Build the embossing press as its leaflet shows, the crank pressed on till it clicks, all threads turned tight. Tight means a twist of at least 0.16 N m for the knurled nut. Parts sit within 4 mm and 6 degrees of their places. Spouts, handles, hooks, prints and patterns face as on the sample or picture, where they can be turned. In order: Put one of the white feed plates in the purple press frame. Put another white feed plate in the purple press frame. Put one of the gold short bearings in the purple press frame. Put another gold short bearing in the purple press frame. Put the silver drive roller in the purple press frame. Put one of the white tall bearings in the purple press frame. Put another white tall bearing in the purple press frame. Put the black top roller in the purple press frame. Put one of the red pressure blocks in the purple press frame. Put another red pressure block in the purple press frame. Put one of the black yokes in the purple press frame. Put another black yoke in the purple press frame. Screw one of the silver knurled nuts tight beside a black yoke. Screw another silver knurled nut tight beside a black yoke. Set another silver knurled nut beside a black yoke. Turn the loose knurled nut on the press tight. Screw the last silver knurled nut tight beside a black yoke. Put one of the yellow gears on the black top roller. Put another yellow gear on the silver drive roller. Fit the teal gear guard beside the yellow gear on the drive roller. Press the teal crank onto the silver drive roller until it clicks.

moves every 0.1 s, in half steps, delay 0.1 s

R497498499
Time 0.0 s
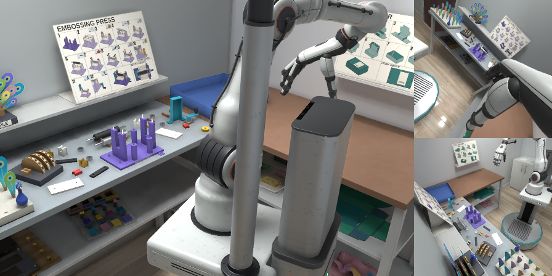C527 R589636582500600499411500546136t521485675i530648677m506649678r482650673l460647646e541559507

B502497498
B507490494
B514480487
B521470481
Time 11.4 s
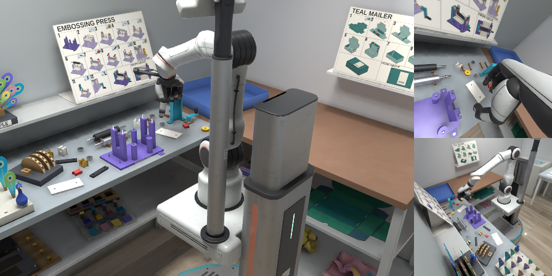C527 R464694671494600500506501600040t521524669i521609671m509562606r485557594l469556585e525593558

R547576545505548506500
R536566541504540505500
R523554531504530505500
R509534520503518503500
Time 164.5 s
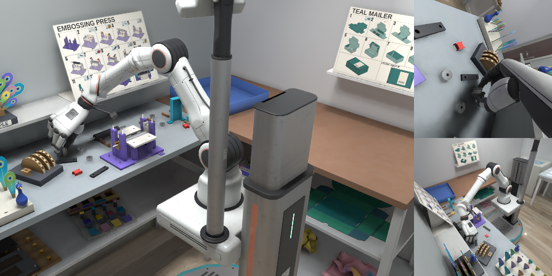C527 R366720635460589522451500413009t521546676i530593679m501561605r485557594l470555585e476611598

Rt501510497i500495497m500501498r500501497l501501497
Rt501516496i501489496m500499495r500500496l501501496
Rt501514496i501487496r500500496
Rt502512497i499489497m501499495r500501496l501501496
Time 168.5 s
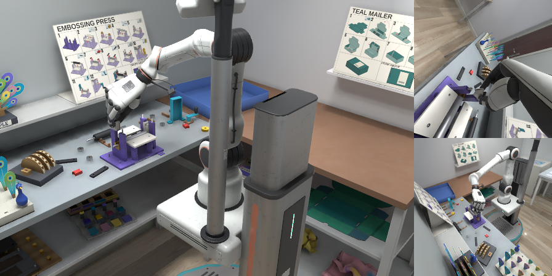C527 R424687629466589530433500426001t515554675i523589676m509564589r486561580l469559572e524593560

hold
R503500501499502498500
R505504502495504498500
R507506501492506497500
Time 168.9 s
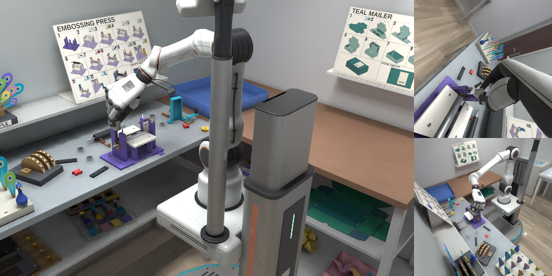C527 R424687629467590530432500427001t514554675i523589676m509564589r486561580l469559572e524593560

R507506501491506495500
R505506502494504496500
R503506501
R502506499
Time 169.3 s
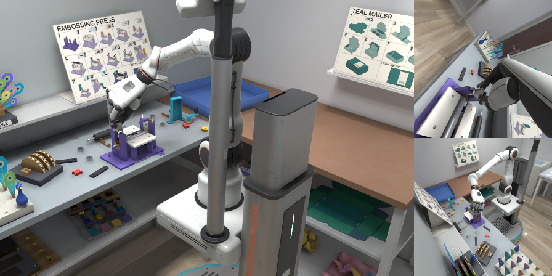C527 R425689629470592526429498429001t514554675i523589676m509564589r486561580l469559572e523592562

R502506499
R502510499
R503512501
R501514502
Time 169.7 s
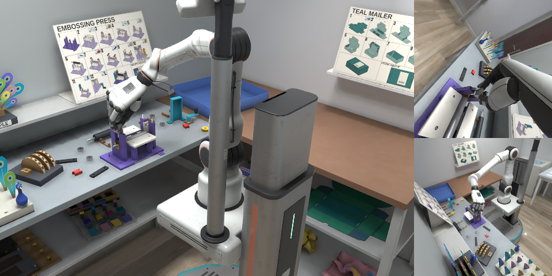C527 R425690629470592526429498429001t514554675i523588676m509564589r486561580l469559572e522592562

R500496500
hold
hold
R501500502
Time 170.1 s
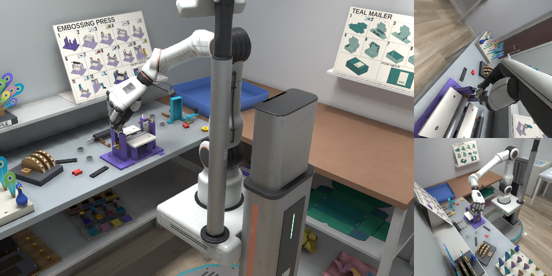C527 R425690629470592527429498429000t514554674i523588676m509564589r486561580l469559572e523592562

hold
hold
R500496500499502498500t504509498i501490498
R500494500496504495500t505504499i500496499
R499492503486506489500t505503500i500498500
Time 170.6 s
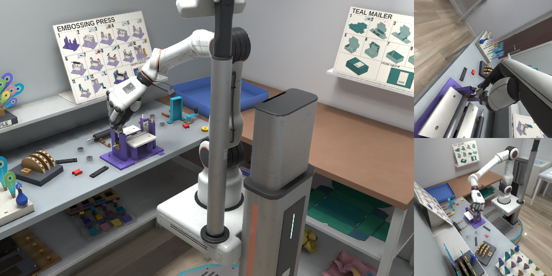C527 R425690629471592526429498430001t514554675i523588677m509564589r486561580l469559572e522592562

R495492504478510481500
R493494508471514476500t502505499i500496499
R494496505469516475500t502506498i501494498
R495498504476512480500t501506498i501493498
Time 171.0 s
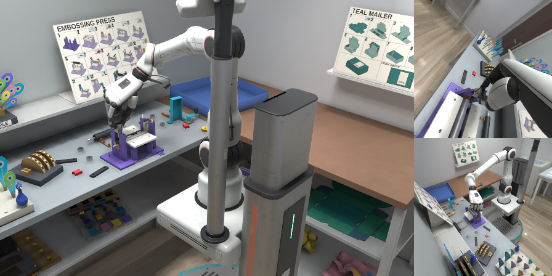C527 R425689629484598515424497435001t517554675i522589677m509564589r486561580l469559572e518592568

R497498503485508487500
R501498502493504494500t501507498
Rt501507498i501493498
hold
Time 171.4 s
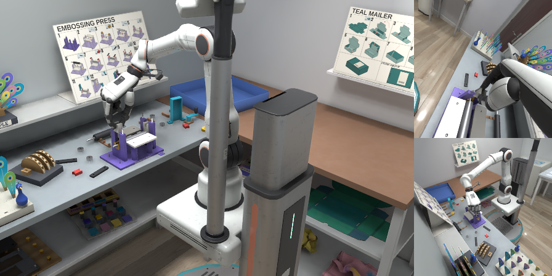C527 R425689629496600502419498441001t517554675i523589677m509564589r486561580l469559572e512593575

Rt501508498i501492498
hold
R498500501499496503500i501491498
R499500503498492505500t501509498
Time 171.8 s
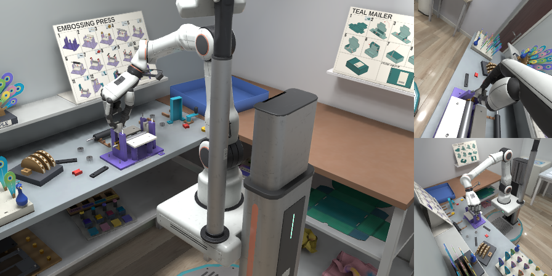C527 R425689629496600502419498441001t517554675i523588677m509564589r486561580l469559572e512593575

R499500503499492503500t501509497
Rt501510497i501489497
R502504499t501511497i501488497
R503508501
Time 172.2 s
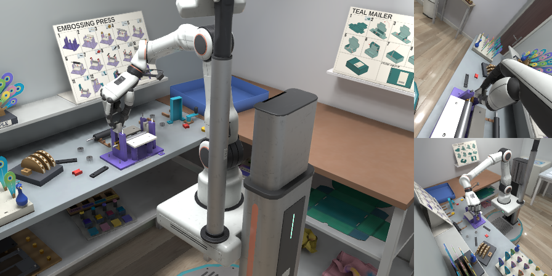C527 R424689629494600501422496437000t516555675i523588677m509564589r486561580l469559572e511593577

R503510501t501512496i502488496
R502512499t501513496i502487496
R502510499
R502510499t501514495i502486495
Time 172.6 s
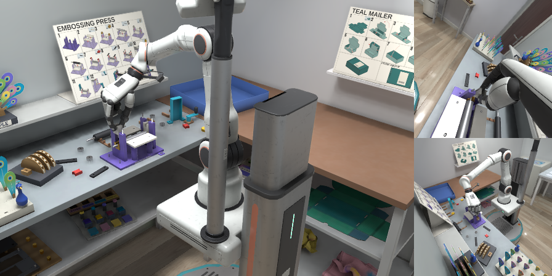C527 R425691630494600501422496437000t516555676i523588677m509564589r486561580l469559572e511594577

R502510499
R500512500
R500512500
R502510499
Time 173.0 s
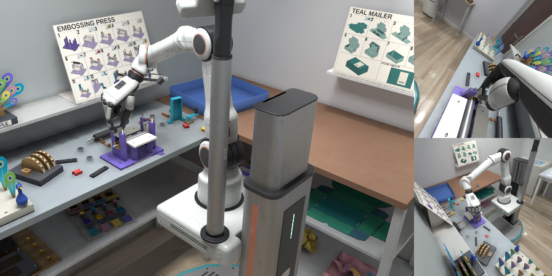C527 R425694630494600501422496437000t516555675i523588677m509564589r486561580l469559572e510594578

R502510499
R502510499
R502512499
R500510500
